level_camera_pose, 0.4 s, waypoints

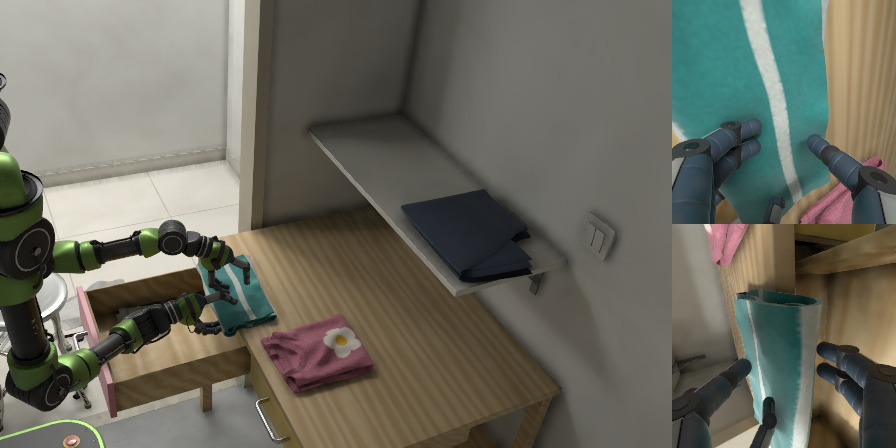R -162 1348 1438, 76 47 45, -40 88 -24, 64, tips 0 -41 146, 12 40 147, -12 40 147. L -145 1316 1525, 46 88 8, 88 -47 9, 44, tips 0 31 145, 12 -30 147, -12 -30 147. Base. Camera 2104, 6 58 81, 99 -10 0
R459837610576547545460588476064t500500500i500500500m500500500 L464829631546588508588453509044t500500500i500500500m500500500 B500500500

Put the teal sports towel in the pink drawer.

R462836611576547545460588476058t500504499i500497499m500497500 L464830631546588508588453509048i500498501m500496501
